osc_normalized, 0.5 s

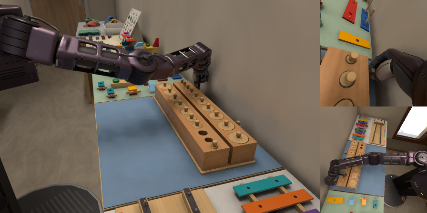R 664 -285 38, 0 0 -100, 86 50 0, 6, tips 13 28 104, 20 46 105, 6 48 105, -8 34 51, -18 34 46. Base. Camera -116 -827 423, 64 62 -45, 70 -72 -1

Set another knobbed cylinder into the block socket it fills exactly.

[-0.085, -0.073, 0.481, 0.001, 0.002, -0.041, 1.00, -0.001, 0.008, 0.000, 0.000, 0.000, 0.000, 0.000, 0.000, 0.000, 0.001, 0.005, -0.006, -0.006, 0.001, -0.006, 0.000, 0.000, 0.000]
